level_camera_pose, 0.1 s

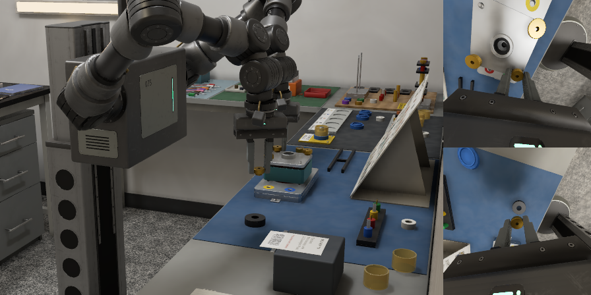R 83 427 1326, -1 100 0, -99 -1 -13, 25. L 152 467 1646, 0 100 0, -97 0 23, 24. Base. Camera 566, 0 28 96, 100 0 0
R521607582499600500401499487025 L538617662500600500403500523024 B500500500

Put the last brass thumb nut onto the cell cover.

R521607582499600500401499487020 L538617662500600500403500525015
